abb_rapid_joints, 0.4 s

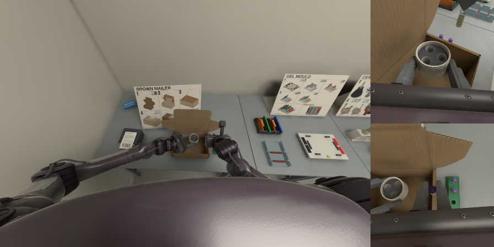R joints -18 41 -37 129 30 -61 -154, 406 -176 188, 64 -2 -77, -3 -100 0, 12. L joints 31 35 -82 89 -5 5 -144, 424 -73 116, 30 -86 -42, -94 -33 0, 52. Torso joints 875. Base. Camera 123 -6 791, 53 -4 -85, -8 -100 0
T_ROB_R: MoveAbsJ [-18.0,40.7,-37.0,128.9,30.4,-60.6,-154.1], vmax, fine, tool0;
T_ROB_R: g_MoveTo 12.2;
T_ROB_L: MoveAbsJ [30.9,35.2,-81.9,89.0,-5.4,5.2,-144.1], vmax, fine, tool0;
T_ROB_L: g_MoveTo 51.7;
Set_torso [874.9];
Set_base [0.0,0.0,0.0];

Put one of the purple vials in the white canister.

T_ROB_R: MoveAbsJ [-18.1,40.8,-37.1,128.9,30.7,-60.4,-154.2], vmax, fine, tool0;
T_ROB_R: g_MoveTo 10.0;
T_ROB_L: MoveAbsJ [37.7,22.9,-85.9,72.2,-13.8,15.5,-146.7], vmax, fine, tool0;
T_ROB_L: g_MoveTo 42.2;
Set_base [0.0,0.1,0.0];
